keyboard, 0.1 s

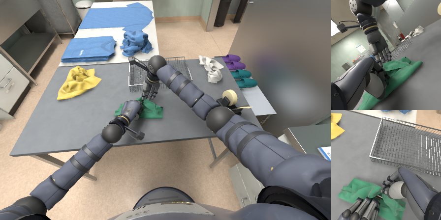R -111 543 472, -37 83 -41, 6 47 88, 0, tips 15 40 125, 22 52 126, 4 49 126, -13 47 122, -28 49 109. L -121 575 415, 19 82 54, -27 58 -77, 0, tips 21 -44 80, 17 -50 125, 6 -44 74, -10 -40 66, -22 -39 60. Base. Head -6 54. Camera 1438, 0 81 58, 100 0 0

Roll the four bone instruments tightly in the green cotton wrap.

-
